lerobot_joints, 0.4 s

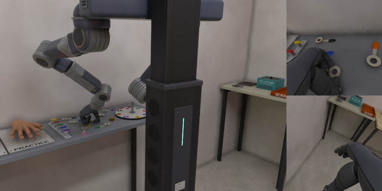R joints -56 35 125 126 -12 -65 7, 304 -438 833, 34 4 -94, 13 -99 0, 96, tips 15 -12 123, 21 106 124, 4 106 125, -13 107 122, -28 104 102. L joints 16 72 -135 95 -156 75 -16, 447 86 720, 22 -24 -95, -74 -67 0, 14, tips 17 -26 106, 18 -66 107, 6 -44 73, -10 -40 65, -21 -39 58. Torso joints 557. Base. Camera -789 551 1213, 81 -52 -26, -54 -84 1
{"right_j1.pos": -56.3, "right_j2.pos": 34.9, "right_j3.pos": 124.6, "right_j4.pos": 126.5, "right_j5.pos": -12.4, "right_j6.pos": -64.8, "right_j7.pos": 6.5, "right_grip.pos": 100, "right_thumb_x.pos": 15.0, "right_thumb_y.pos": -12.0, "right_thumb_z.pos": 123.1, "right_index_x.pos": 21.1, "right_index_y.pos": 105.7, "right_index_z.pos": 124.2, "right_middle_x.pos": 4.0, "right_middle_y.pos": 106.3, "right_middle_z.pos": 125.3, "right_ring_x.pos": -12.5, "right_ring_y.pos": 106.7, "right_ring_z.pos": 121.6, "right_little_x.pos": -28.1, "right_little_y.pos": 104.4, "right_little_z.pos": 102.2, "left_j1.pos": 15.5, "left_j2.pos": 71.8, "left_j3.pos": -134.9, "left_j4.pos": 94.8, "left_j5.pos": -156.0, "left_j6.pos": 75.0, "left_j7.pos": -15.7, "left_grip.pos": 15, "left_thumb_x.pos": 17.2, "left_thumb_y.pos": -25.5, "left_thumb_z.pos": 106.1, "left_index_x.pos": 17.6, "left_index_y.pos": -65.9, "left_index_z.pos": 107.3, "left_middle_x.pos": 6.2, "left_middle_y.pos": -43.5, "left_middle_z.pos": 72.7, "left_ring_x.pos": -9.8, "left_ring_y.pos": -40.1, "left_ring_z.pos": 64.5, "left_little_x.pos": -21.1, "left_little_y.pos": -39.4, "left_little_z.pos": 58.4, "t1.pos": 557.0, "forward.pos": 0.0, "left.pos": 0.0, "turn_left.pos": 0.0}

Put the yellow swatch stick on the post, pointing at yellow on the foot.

{"right_j1.pos": -56.2, "right_j2.pos": 34.9, "right_j3.pos": 124.6, "right_j4.pos": 126.5, "right_j5.pos": -12.4, "right_j6.pos": -64.8, "right_j7.pos": 6.5, "right_grip.pos": 100, "right_thumb_x.pos": 14.9, "right_thumb_y.pos": -12.0, "right_thumb_z.pos": 123.1, "right_index_x.pos": 21.1, "right_index_y.pos": 105.6, "right_index_z.pos": 124.3, "right_middle_x.pos": 3.9, "right_middle_y.pos": 106.3, "right_middle_z.pos": 125.3, "right_ring_x.pos": -12.6, "right_ring_y.pos": 106.7, "right_ring_z.pos": 121.6, "right_little_x.pos": -28.1, "right_little_y.pos": 104.3, "right_little_z.pos": 102.2, "left_j1.pos": 15.4, "left_j2.pos": 74.5, "left_j3.pos": -132.5, "left_j4.pos": 98.1, "left_j5.pos": -153.1, "left_j6.pos": 77.5, "left_j7.pos": -16.7, "left_grip.pos": 0, "left_thumb_x.pos": 17.2, "left_thumb_y.pos": -32.5, "left_thumb_z.pos": 104.1, "left_index_x.pos": 18.6, "left_index_y.pos": -56.9, "left_index_z.pos": 104.3, "left_middle_x.pos": 6.2, "left_middle_y.pos": -43.5, "left_middle_z.pos": 68.6, "left_ring_x.pos": -9.8, "left_ring_y.pos": -40.0, "left_ring_z.pos": 60.6, "left_little_x.pos": -20.0, "left_little_y.pos": -39.4, "left_little_z.pos": 54.7, "t1.pos": 557.0, "forward.pos": 0.0, "left.pos": -0.1, "turn_left.pos": 0.0}
